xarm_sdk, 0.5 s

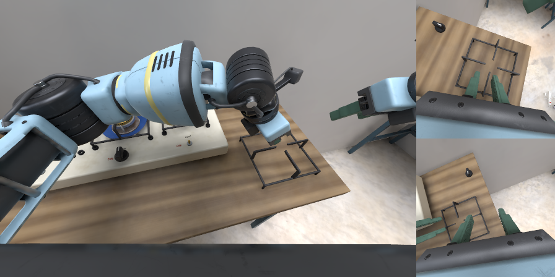R 461 -324 177, 49 4 -87, 8 -100 0, 56. L 454 -165 110, 18 -49 -85, -94 -33 -1, 26. Base. Head 0 52. Camera 201 0 419, 62 0 -79, 0 -100 0
right.set_servo_cartesian([460.9, -324.0, 177.1, 179.7, -29.5, 4.7])
right.set_gripper_position(435)
left.set_servo_cartesian([454.4, -164.7, 110.0, -179.6, -31.7, -70.7])
left.set_gripper_position(203)
base.move(0.0, 0.0, 0.0)
head.move(0.1, 52.0)

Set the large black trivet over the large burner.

right.set_servo_cartesian([461.0, -323.7, 177.3, 179.7, -29.4, 4.7])
left.set_servo_cartesian([442.9, -176.5, 98.2, -179.6, -31.7, -75.9])
head.move(0.3, 52.0)
